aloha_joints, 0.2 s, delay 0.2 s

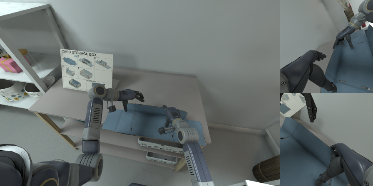R joints 21 3 -34 94 10 -34 -5, 539 -70 841, 40 19 -89, 87 22 44, 74, tips 15 -13 123, 15 110 122, 7 42 73, -10 40 66, -22 39 59. L joints 9 25 2 88 48 -85 -56, 534 121 915, 16 -28 -95, -56 77 -32, 96, tips 15 11 123, 21 -104 125, 4 -106 125, -13 -106 122, -28 -104 103. Torso joints 600. Base. Camera 109 15 1463, 69 12 -72, 17 -99 0
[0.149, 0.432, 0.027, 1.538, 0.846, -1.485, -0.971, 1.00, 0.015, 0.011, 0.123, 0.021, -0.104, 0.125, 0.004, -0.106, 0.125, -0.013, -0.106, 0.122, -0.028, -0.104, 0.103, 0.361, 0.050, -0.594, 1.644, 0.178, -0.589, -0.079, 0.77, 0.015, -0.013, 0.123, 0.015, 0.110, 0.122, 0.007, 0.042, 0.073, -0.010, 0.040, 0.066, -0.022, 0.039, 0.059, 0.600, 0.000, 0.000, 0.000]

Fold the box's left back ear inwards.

[0.103, 0.459, 0.116, 1.438, 0.756, -1.075, -0.731, 1.00, 0.015, 0.012, 0.123, 0.021, -0.106, 0.125, 0.004, -0.106, 0.126, -0.013, -0.107, 0.122, -0.028, -0.104, 0.102, 0.361, 0.055, -0.594, 1.608, 0.188, -0.595, -0.089, 0.60, 0.016, -0.012, 0.123, 0.017, 0.089, 0.128, 0.006, 0.046, 0.078, -0.010, 0.040, 0.066, -0.021, 0.039, 0.059, 0.600, 0.000, 0.000, 0.000]
